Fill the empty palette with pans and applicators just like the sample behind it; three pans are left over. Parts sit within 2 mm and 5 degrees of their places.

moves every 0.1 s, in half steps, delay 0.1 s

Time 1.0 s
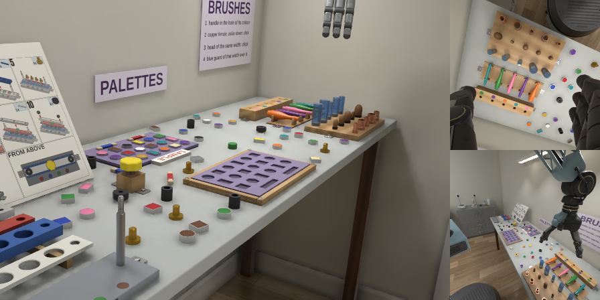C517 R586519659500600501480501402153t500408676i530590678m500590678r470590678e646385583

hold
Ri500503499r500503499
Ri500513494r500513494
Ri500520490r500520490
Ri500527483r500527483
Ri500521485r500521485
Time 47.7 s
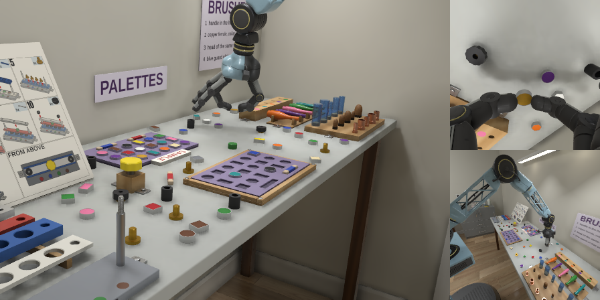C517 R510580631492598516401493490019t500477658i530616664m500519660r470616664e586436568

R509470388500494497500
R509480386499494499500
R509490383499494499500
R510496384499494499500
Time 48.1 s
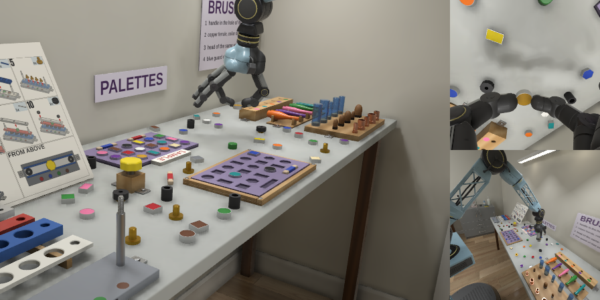C517 R512574608491598516401493486019t500477658i530616664m500519660r470616664e590425554

R509504386499494499500
R509508386500494500500
R509514386500494500500
R507518384499494499500
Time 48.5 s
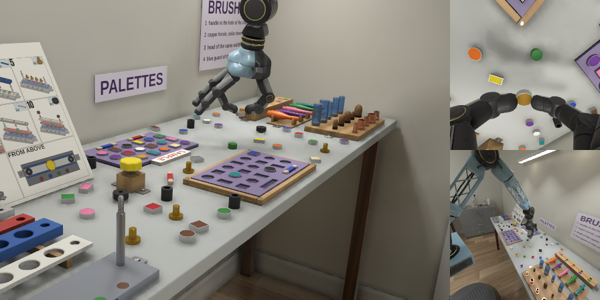C517 R513574585490598515402493482019t500477658i530616664m500519660r470616664e591420542

R507524387499494499500
R509528388499494499500
R510532390499494499500
R509536394500494500500
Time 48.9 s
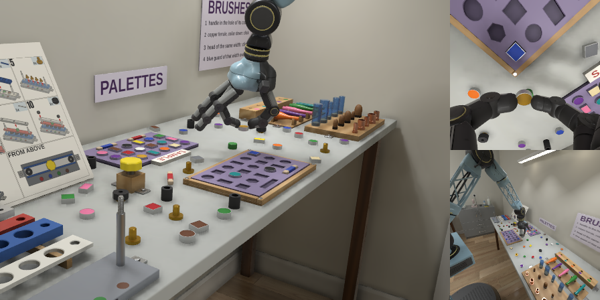C517 R515579562490598515403494477019t500477658i530616664m500519660r470616664e589419530

R507536412500494500500
R505530434
R503516466
R502506487
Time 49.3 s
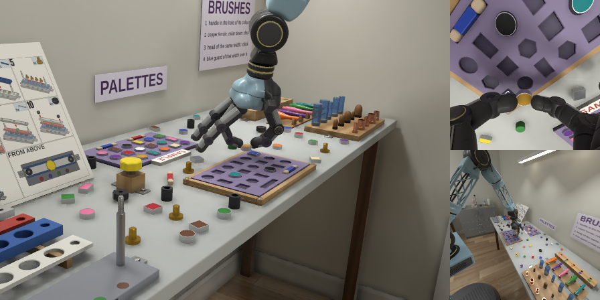C517 R516585544490598514404494474019t500477658i530616664m500519660r470616664e586421520

hold
hold
hold
R500508500
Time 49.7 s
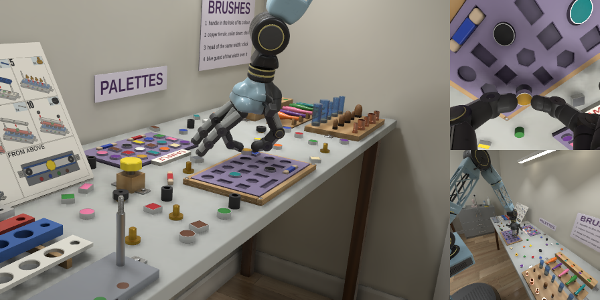C517 R516586542490598514404494474019t500477658i530616664m500519660r470616664e585421519

R500518500
R500524500
R500518500
hold
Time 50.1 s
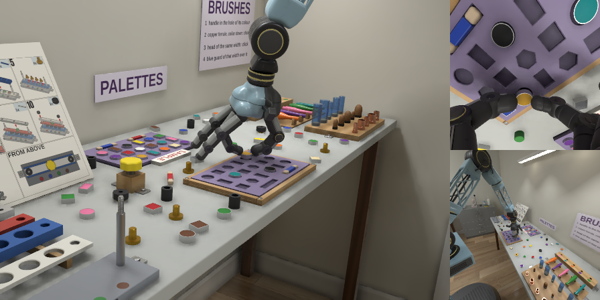C517 R516589542490599514404494474019t500477658i530616664m500519660r470616664e583423519

R500502500
hold
hold
R500498500
Rm500499500
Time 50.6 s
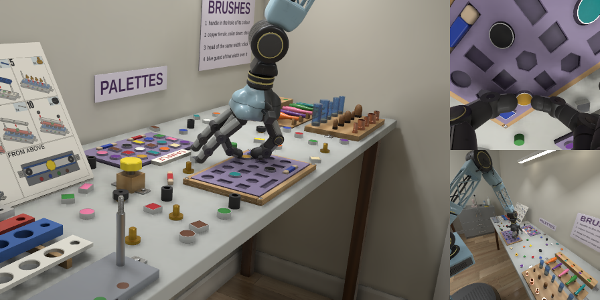C517 R516590542490598514404494474019t500477657i530616664m500519660r470616664e583424519

R500496500t500499500m500501500
R500494500
R500488500t500498500m500502500
R497482503500498500500t500499500i500504497m500502500r500504497
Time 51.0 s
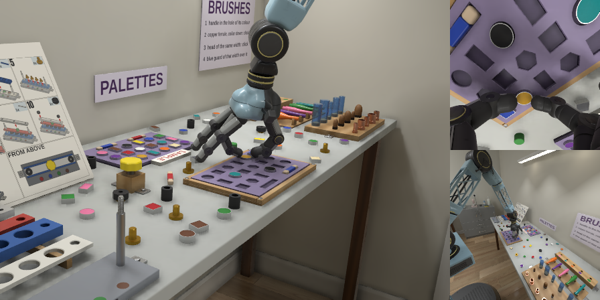C517 R516590542490598514404494474020t500477658i530616664m500519660r470616664e583423519

R484476518499492501500t500496500i500506495m500505500r500506495
R464474538500486503500t500498500i500507495r500507495
R444476560500480503500i500505496r500505496
R433478571499474504500i500503498r500503498
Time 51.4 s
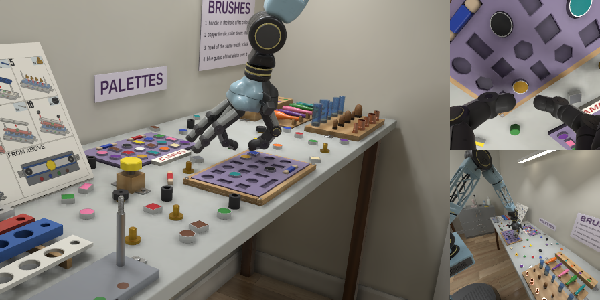C517 R513585545488598513405493469026t500474657i530622659m500523660r470622659e585422523

R427482580497472503500
R424486582497470503500i500503497r500503497
R421490580499470504500i500502498r500502498
R423494581497472506500i500502498r500502498
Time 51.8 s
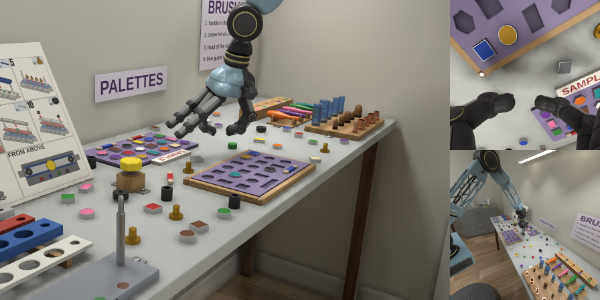C517 R499581560485598510413491452028t500474657i530623659m500524661r470623659e583426539

R424496582497472506500i500503497r500503497
R424500582497472506500
R423504581497472506500
R423504581497472506500
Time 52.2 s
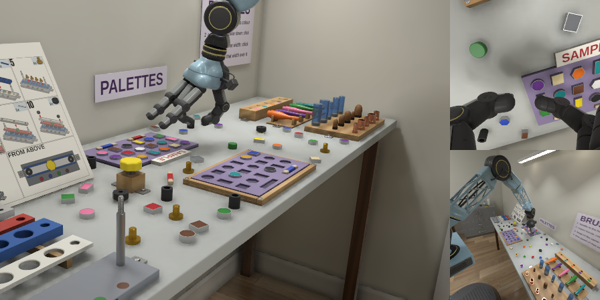C517 R483581577481598505425489435028t500474657i530622659m500525661r470622659e580435557

R423508581496470504500
R423510581497470503500
R423514581497472503500
R425516575497474506500
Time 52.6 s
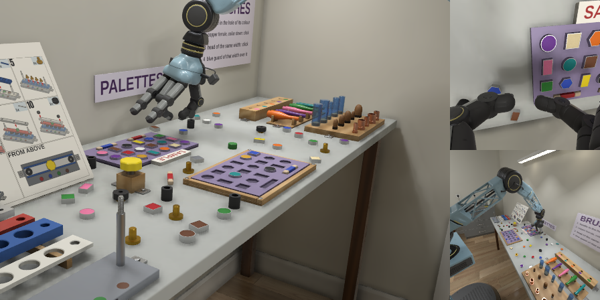C517 R468582593479598499440486421028t500474657i530622659m500525661r470622659e576450573

R437520564497478506500
R453518549499482504500
R473512524
hold
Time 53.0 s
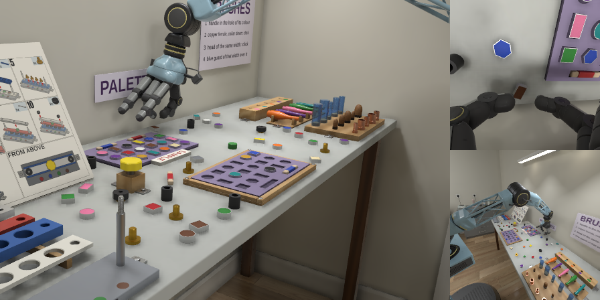C517 R455586607478597493453483413028t500474657i530622659m500525661r470622659e571468583

R500498500501500501500
hold
hold
R501520499500498500500
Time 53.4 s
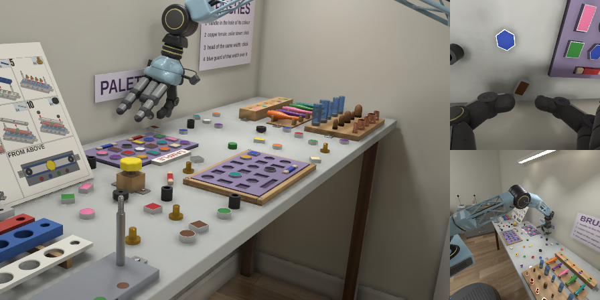C517 R454586608478597493455484412028t500474657i530622659m500525661r470622659e570470584

R501538499
R501544501
R500528500
R500512500
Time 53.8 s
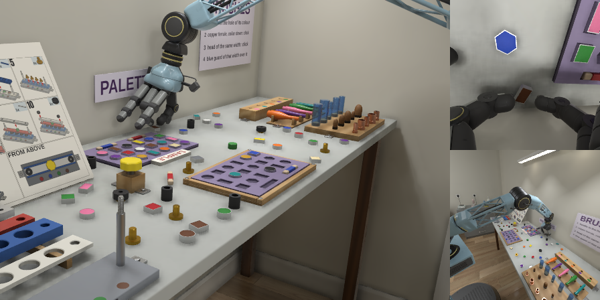C517 R454592608478597493456484412028t500474657i530622659m500525661r470622659e569473584

R500504500
hold
Rt500502500i500502498m500498499r500502498
Rt500505500m500494499
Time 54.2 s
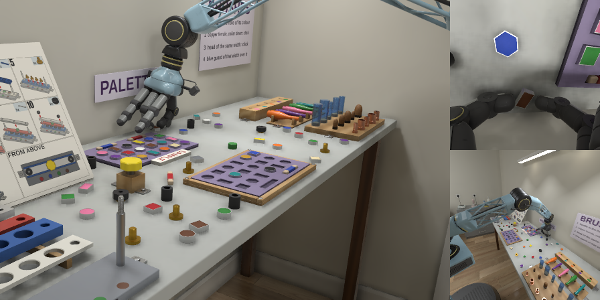C517 R454593608478597493456484412028t500474657i530622659m500524661r470622659e569474585

Rm500495500
Ri500503497m500495500r500503497
Rt500503500m500495500
Rt500503500m500495500
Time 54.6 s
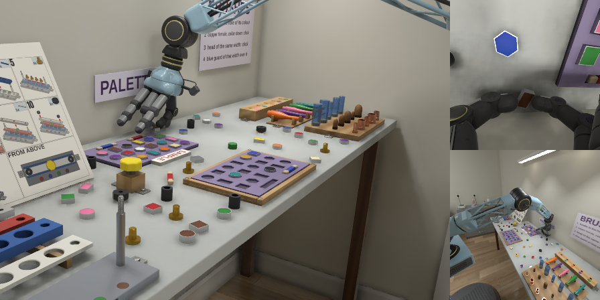C517 R454593608478597493456484412018t500478658i530621660m500519660r470621660e569474585

Rt500503500m500495500
Rt500501500m500501500
Rt500500499i500503498m500499499r500502498
Ri500501499r500501499
